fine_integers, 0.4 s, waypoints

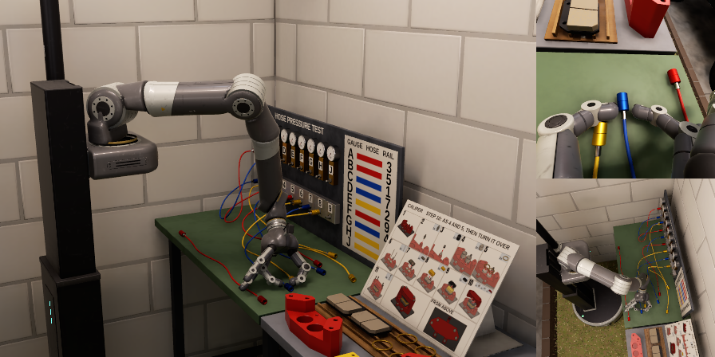R 442 -321 12, -22 -68 -70, -97 19 12, 19, tips 0 -23 158, 30 125 157, 0 19 160, -30 122 160. Base. Camera -509 -1946 830, 47 85 -26, 88 -48 -1
44217,-32096,1199,15764,-18297,5240,1880,0,-2264,15802,3034,12460,15692,0,1946,15978,-3034,12193,15951,0,0,0

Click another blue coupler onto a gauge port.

44178,-32025,1118,15727,-18353,5256,656,0,-1717,15731,3034,12464,15687,0,1150,15985,-3034,12494,15673,17,0,0
